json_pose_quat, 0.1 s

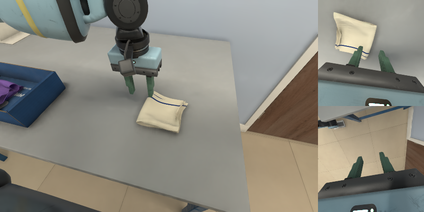R 466 -289 152, 1 0 -100, 100 0 1, 46. L 510 139 84, 0 -3 -100, 1 100 -3, 45. Base. Head 14 50. Camera 234 19 370, 62 16 -77, 24 -97 0
{"right": {"position": [0.466, -0.289, 0.152], "rotation": [0.003, 0.709, 0.706, 0.003], "gripper": 0.046}, "left": {"position": [0.510, 0.139, 0.084], "rotation": [0.002, -0.003, -1.000, 0.016], "gripper": 0.045}, "base": [0.000, 0.000, 0.000], "head": [0.244, 0.873]}

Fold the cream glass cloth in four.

{"left": {"position": [0.510, 0.146, 0.082], "rotation": [0.003, -0.002, -1.000, 0.025]}, "head": [0.246, 0.872]}
